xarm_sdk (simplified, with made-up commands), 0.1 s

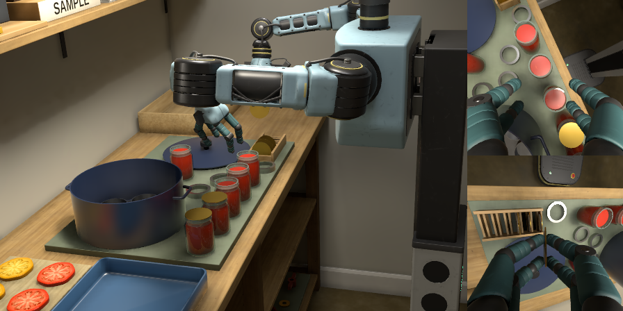R 456 -396 204, 0 28 -96, -4 96 28, 0, tips 19 -8 131, 19 7 131, -19 7 131, -19 -8 131. L 436 -32 212, -14 -36 -92, -93 37 -1, 65, tips 19 41 131, 19 -41 131, -19 -40 131, -19 40 131. Base. Camera -155 1386 777, 34 -86 -37, -94 -35 -6
right.set_servo_cartesian([455.7, -396.3, 203.6, 164.0, 0.4, -177.5])
right.set_gripper_position(0)
right.move_thumb(18.6, -7.7, 130.8)
right.move_index(18.6, 7.4, 131.2)
right.move_middle(-18.6, 7.2, 130.7)
right.move_ring(-18.6, -8.0, 130.8)
left.set_servo_cartesian([436.4, -32.1, 212.1, -179.6, -22.7, -111.8])
left.set_gripper_position(494)
left.move_thumb(18.7, 40.6, 131.0)
left.move_index(18.6, -40.5, 130.8)
left.move_middle(-18.6, -40.4, 130.9)
left.move_ring(-18.6, 40.1, 130.9)
base.move(0.0, 0.0, 0.0)

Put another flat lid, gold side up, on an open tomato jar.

right.set_servo_cartesian([455.9, -317.2, 210.6, 150.9, -0.1, -177.6])
right.move_thumb(18.6, 0.4, 126.8)
right.move_index(18.6, -6.3, 125.1)
right.move_middle(-18.6, -5.6, 124.2)
right.move_ring(-18.6, 4.4, 124.4)
left.set_servo_cartesian([447.6, -104.6, 234.5, -178.9, -36.1, -97.6])
left.set_gripper_position(497)
left.move_thumb(18.7, 41.5, 131.0)
left.move_index(18.6, -40.3, 130.9)
left.move_middle(-18.6, -40.8, 130.9)
left.move_ring(-18.6, 41.1, 130.9)
